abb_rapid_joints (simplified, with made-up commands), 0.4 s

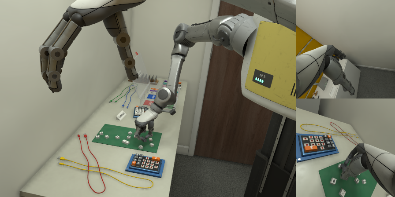R joints -27 81 -46 109 -43 -26 119, 272 -484 51, -2 0 -100, 100 -5 -2, 0, tips 18 39 122, 19 64 124, 7 47 70, -11 45 62. L joints 90 42 -59 106 64 -97 78, 674 35 577, 0 0 -100, -100 0 0, 104, tips 9 10 133, 25 -112 135, 6 -113 135, -11 -113 131. Torso joints 884. Base. Camera 784 388 697, -47 -79 -39, -87 48 7
T_ROB_R: MoveAbsJ [-26.6,80.8,-46.0,108.7,-43.3,-25.6,119.4], v10, fine, tool0;
T_ROB_R: g_MoveTo 0.1;
T_ROB_R: Set_thumb [17.8,39.3,122.4];
T_ROB_R: Set_index [18.9,64.4,124.0];
T_ROB_R: Set_middle [7.0,46.8,69.8];
T_ROB_R: Set_ring [-10.9,44.7,61.5];
T_ROB_L: MoveAbsJ [89.7,41.7,-58.9,106.3,63.9,-97.0,78.3], v10, fine, tool0;
T_ROB_L: g_MoveTo 103.7;
T_ROB_L: Set_thumb [8.8,9.9,133.1];
T_ROB_L: Set_index [24.9,-112.4,134.9];
T_ROB_L: Set_middle [6.5,-112.6,135.3];
T_ROB_L: Set_ring [-11.3,-113.2,131.3];
Set_torso [883.8];
Set_base [0.0,0.0,0.0];

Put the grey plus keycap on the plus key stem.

T_ROB_R: MoveAbsJ [-14.4,81.6,-53.2,107.8,-52.7,-8.2,107.7], v200, fine, tool0;
T_ROB_R: g_MoveTo 0.0;
T_ROB_R: Set_thumb [18.8,47.0,119.3];
T_ROB_R: Set_index [20.0,57.3,120.6];
T_ROB_R: Set_middle [7.0,47.8,68.1];
T_ROB_R: Set_ring [-10.9,45.6,60.8];
Set_base [0.2,0.1,0.0];
